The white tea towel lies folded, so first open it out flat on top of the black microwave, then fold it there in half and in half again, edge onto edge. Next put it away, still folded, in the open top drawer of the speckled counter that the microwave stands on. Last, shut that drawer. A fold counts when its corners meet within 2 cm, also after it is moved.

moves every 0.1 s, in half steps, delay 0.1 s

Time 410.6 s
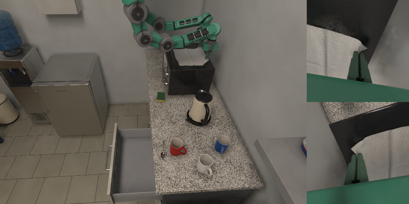C543 R609688574497600500400497494002e522637544 L605687626497600500600503507002e516642639

R438448498500502492500 L438448495501502490500
R426456495501500490500 L428456494501502490500
R418468495501500487500 L419468494500500489500
R416478494501500484500 L419480494501500484500
R428492497501500479500 L429492495501500479500
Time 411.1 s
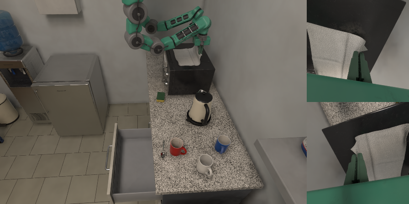C543 R592677573507600501400507495002e506642540 L589677625507600500600493506002e500647640

R441502495501500473500 L441502495502500472500
R450510496501500470500 L452510498502500469500
R455514498501500470500 L456512496502500472500
R467512499501500476500 L469510498501500476500
R477506500501500482500 L477506497500500483500
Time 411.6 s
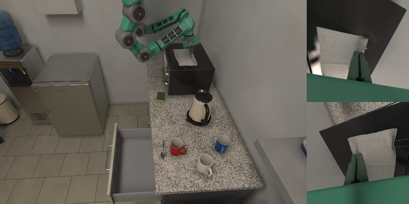C543 R578678573529596502404529495002e484651532 L576678624529596501595471505002e475656644

R490502499 L489504500501500490500
hold
hold
hold
hold
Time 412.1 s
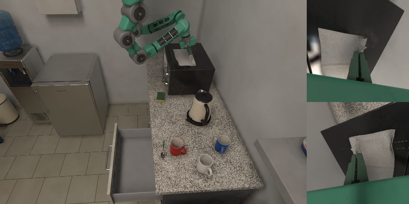C543 R576678573535594502406535495002e477652529 L574678624535594502593465505002e468657646

R500500500
hold
hold
R487512499501500490500 L487512499500500492500
R472524498501498479500 L472524498501498482500
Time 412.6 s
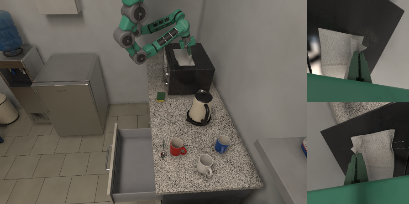C543 R576678573535594502406535495002e477652529 L574678624535593502593465505002e468657646

R452538495501498470500 L450538496502498472500
R448540496502498466500 L448540496502498466500
R450542496504498470500 L449540495501498470500
R455540498503498477500 L455540495500500477500
R467534499501498484500 L466534495500500483500
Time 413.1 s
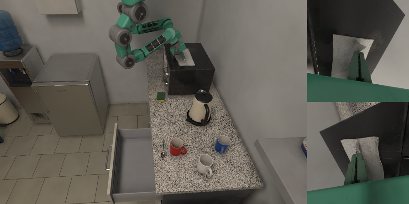C543 R565688572555583504417555494002e458653515 L562687623555584504583445506002e444655656

R473528499500500489500 L472530498500500489500
R483518497501500493500 L483516500
hold
hold
hold
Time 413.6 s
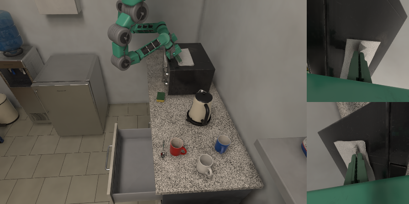C543 R561692572561579505421561495002e452651506 L558692623560580503580440506002e435652662

hold
hold
hold
hold
R500500500500500500522 L500500500501500499522
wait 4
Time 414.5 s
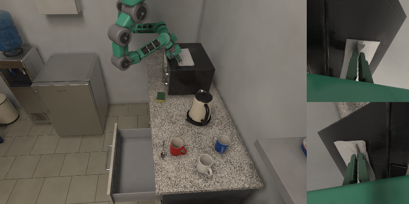C543 R561692572561579505421561495009e452651507 L558692623561579504579439506009e435652663

hold
hold
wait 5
R500500500499500504500 L500502500499500504500
R497502500499500510500 L497502500499500510500
R494502497499500518500 L493502502499500518500
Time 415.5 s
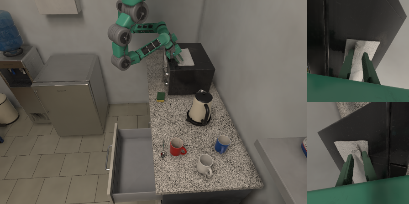C543 R561692572560580504420560494024e452651507 L558692623560580504580440506024e435652662

R490502496498500528500 L489502503499500527500
R487500496498500534500 L486500503498500534500
R486500497496500538500 L486498503498500537500
R483500495496500538500 L482500502498500540500
R483500495495500540500 L482500502498500540500
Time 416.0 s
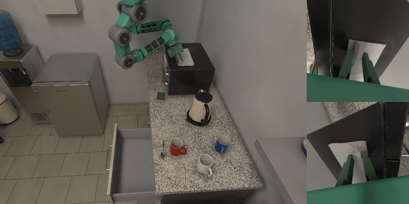C543 R558693571541591503409541494024e457652514 L555692624541591503591459506025e443655656

R483500495496500541500 L482500502498500540500
R482500496496500541500 L480502503498500540500
R482502496498500537500 L480504500498500537500
R482506499498500534500 L482506499498500534500
R483508500499500527500 L482510499498500528500
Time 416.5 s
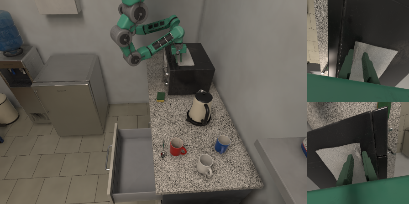C543 R554693570509600500401509493024e468652524 L551693624510599501599490506025e457656649

R483510500499500518500 L484510499499500518500
R480512497499500510500 L480512497499500510500
R479516496 L479514499
R483514497 L480514497
R489508500
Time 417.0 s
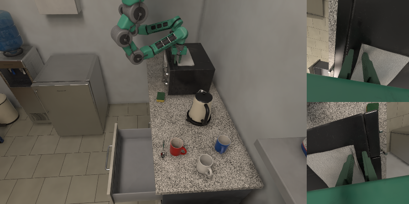C543 R550695569495600500400495493024e471651526 L546695624496600500600504506025e460655648

hold
hold
hold
R500482500 L499486501
R501462499 L500468500
R514438494 L510446501
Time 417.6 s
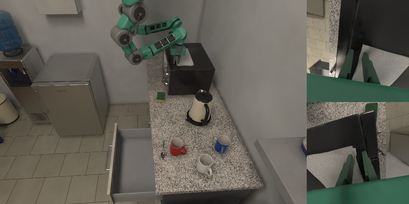C543 R548695569495600500400495493024e470651525 L545695624496600500600504506025e459655649

R528428485 L523436503
R551422477500502497500 L548434508500500497500
R565430468499502496500 L567442512
R572436466500502494500 L572450512500500497500
R565446468500502494500 L565458510500502497500
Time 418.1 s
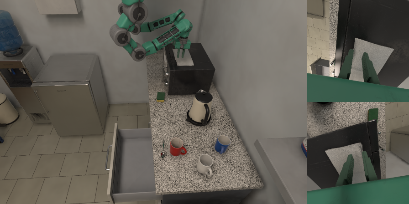C543 R557679565497600500400497494024e477645528 L553682625497600500600503506025e468650646

R549458475 L548470511501502496500
R534470483 L535478507
R518482490 L518488504500500497500
L507496501
R500500500
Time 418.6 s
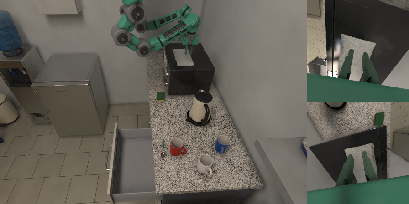C543 R568669560499600500400499494024e485640531 L564674627499600500600501505025e478646644

hold
hold
R494500489501506499500 L500504500500512500516
R487498476503514497500e474498489 L499508501500526500500e493492502
R480498461504520499500 L499514501499542499500
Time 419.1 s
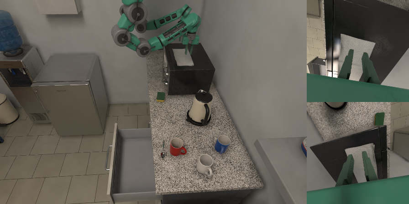C543 R568669559499600500400499495024e484640531 L564674627500600500600500503025e478647644

R475496451504524499500 L500516503497552497500
R469498440506530497500 L501518504497560497500
R467496434506534497500 L500516506499562499500
R465496430506536497500 L499518504499562499500
R466496428506536497500 L499518504499562499500
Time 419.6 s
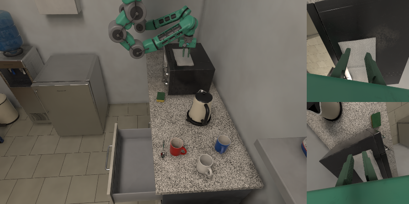C543 R561668547502600504402502518024e474641528 L564678628500600498592499461041e476646645

R465496427506536497500 L500518503497564497500
R465496427506536497500 L501518504497564497500
R464496426506538497500 L500518506497564497500
R465496427506538497500 L499518504499562496500
R465496427506536497500 L497518503499562496500
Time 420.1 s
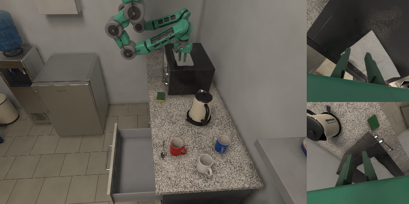C543 R552667529508599508412503547024e462643529 L564683629501600496559496419041e474646645

R465494427506536497500 L499518501499562499500
R465496430506536497500 L500516503499558499500
R467496431506534497500 L500516503499552499500
R471496438506530497500 L500524503499536499500
R475496445504526499500 L500534503499518499500
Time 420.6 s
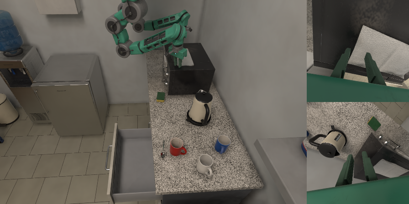C543 R544666512513599511430502571024e455644536 L564687629500600494513494401041e472646645

R481498459503520500500 L501538501500506500500
R487498470503516500500 L500536500
R493498485 L500524500
hold
R499502499
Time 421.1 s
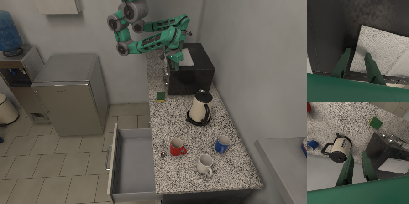C543 R539665503517598512442500582024e456644541 L564695630500600494504494400041e471648646

hold
hold
L501500499
L500502497
L501504496
L500506497
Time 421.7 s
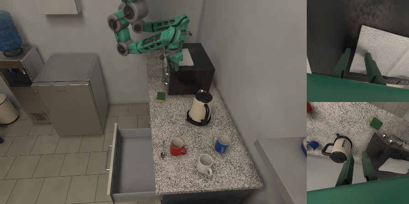C543 R539665502516598511442500582024e456644541 L564695630500600494505494400041e471648646

hold
L500504500
L500506500
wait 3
L499504499499500499460
hold
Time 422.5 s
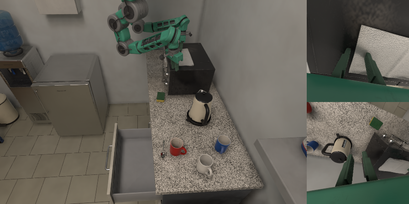C543 R539665502516598511442500582024e456644541 L564696629500600495505495400040e471648646

hold
hold
hold
hold
hold
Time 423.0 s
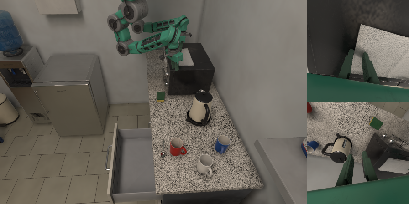C543 R539665502516598511442500582024e456644541 L564696629500600494505494400020e471648646

hold
hold
hold
L500504500
hold
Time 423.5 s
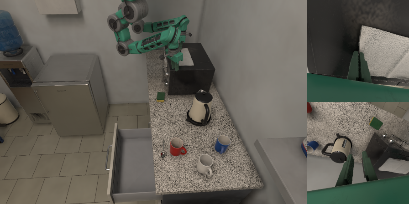C543 R539665502516598511442500582024e456644541 L564696629501600494505494400002e471648646

L500506500
hold
L499504501
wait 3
L499490496
L498474490
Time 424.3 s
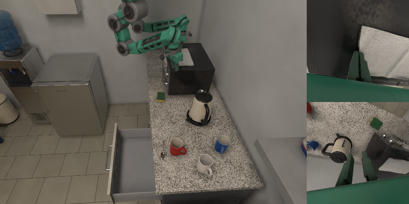C543 R539665502516598511442500582024e456644541 L564696629501600494505494400002e471648646

L501464487
L501468487
L500480492
hold
hold
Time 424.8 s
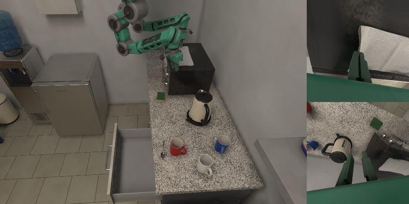C543 R539665502516598511442500582024e456644541 L564690627501600494505494400002e472647645

hold
L503486489501502501500
L502472475504502501500
L504454456507504501500
L503448445510504501500
L506446431511504500500
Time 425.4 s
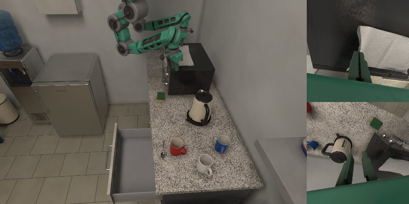C543 R539665502516598511442500582024e456644541 L564685622500600497504497400002e475645645

L507454421513502501500
L506468414513500501500
L507476412514500500500
Re500502500 L506488419520500500500e539466460
L505498429527500501500
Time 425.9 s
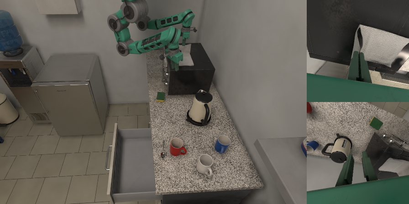C543 R539665502516598511442500582024e456644541 L565675603499600508502508400002e484639638

L506508439531500502500
L505514446530500501500
L504512459525500500500
L501510470518500498500
L501504484
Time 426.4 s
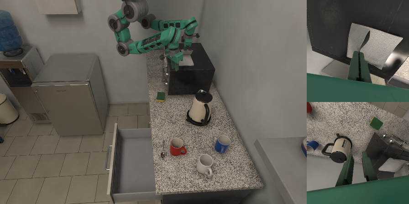C543 R539665502516598511442500582024e456644541 L566676589499595531502531405002e493631627

L500502494503500500500
hold
hold
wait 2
L501502499501500501500
L503508486507500501500
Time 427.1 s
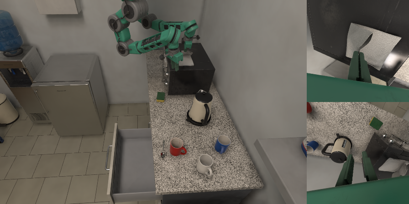C543 R539665502516598511442500582024e456644541 L566677587499594535502535406002e495630625

L502516469511500500500
L504522450517502500500
L505528441521502501500
L506530439521500501500
L505532443520500500500
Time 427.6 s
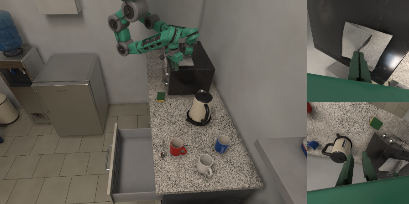C543 R539665502516598511442500582024e456644541 L567682577498588547501547412002e500628616

L502536455518500498500
L501536467517502500500
L501534479514500500500
L501528484511500500500
L500518492
